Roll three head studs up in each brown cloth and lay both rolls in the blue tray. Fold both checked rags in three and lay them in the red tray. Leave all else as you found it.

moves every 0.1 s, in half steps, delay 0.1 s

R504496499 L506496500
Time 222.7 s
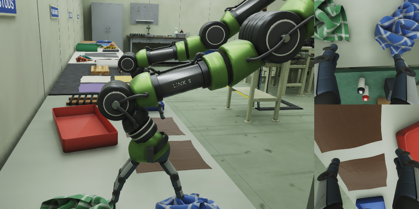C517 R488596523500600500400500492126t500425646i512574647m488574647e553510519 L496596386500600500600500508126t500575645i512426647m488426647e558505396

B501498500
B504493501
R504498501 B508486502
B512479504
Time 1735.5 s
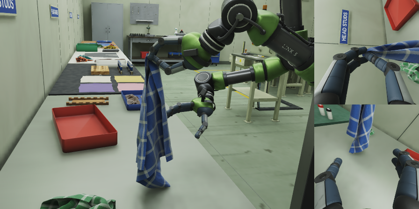C517 R524586477434538436425466557120t500431646i512568646m488568647e626526508 L497523430413520546520598494000t500504642i512493645m488499643e621529404

hold
hold
hold
hold
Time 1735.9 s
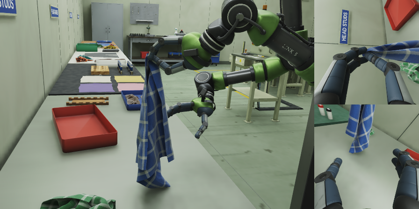C517 R524586477434538436425466557120t500431646i512568646m488568647e626526508 L497523430413520546520598494000t500504642i512493645m488499643e621529404

hold
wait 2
R503498499500502500500 L502496501500494500500
R501498496498504499500 L502496501500490500500
R501498492498506499500 L501492503500480500500
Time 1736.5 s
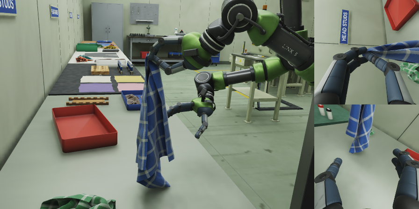C517 R524586477433538436425466557120t500431646i512568646m488568647e626526508 L497522430413520545520598494000t500504642i512493645m488499643e621529404

R501498490498506499500 L499490504500474500500
R501496490497508501500 L498490506500470500500
R502496488497508501500 L497490503500468500500
R500496487497508501500 L497490503500468500500
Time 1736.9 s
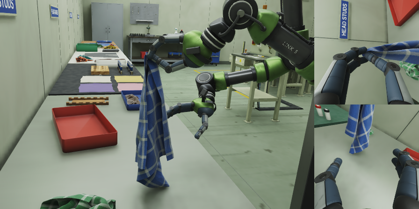C517 R524586476432538438427466560120t500431646i512568646m488568647e628526508 L496521430408521535521598496000t500504642i512493645m488499643e622529405

R500496487498508499500 L497490503499466502500
R500496487498508499500 L496490505499466502500
R502496488496508499500 L496490505499466502500
R502496488496508501500 L496490505500466500500
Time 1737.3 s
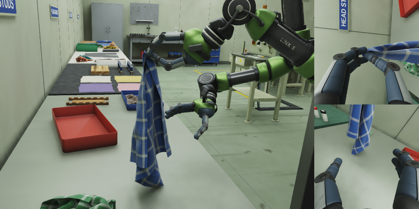C517 R523586474429537440430467563120t500431646i512568646m488568647e629525509 L495520430404520518521598500000t500504642i512493645m488499643e622529405

R502498488497508501500 L498492506500468500500
R500498487497508501500 L496492505500468500500
R500496487497508501500 L497494503500468500500
R500496487497508501500 L497494503500466500500
